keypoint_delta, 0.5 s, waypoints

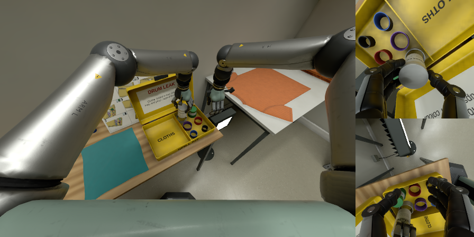R 199 516 482, 0 100 0, 25 0 -97, 58, tips 0 -39 145, 23 37 147, 0 37 147, -23 36 146. L 27 532 497, 0 100 -1, -96 0 26, 53, tips 0 34 145, 23 -28 146, 0 -37 147, -23 -30 146. Base. Head 0 52. Camera 650, 0 79 61, 100 0 0

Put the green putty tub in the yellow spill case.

R500500500500499495498499504t500500500i500501500m500500500r500500500 L500510498514500499485500507t500491498i500501500m500511499r500502499 B500500500
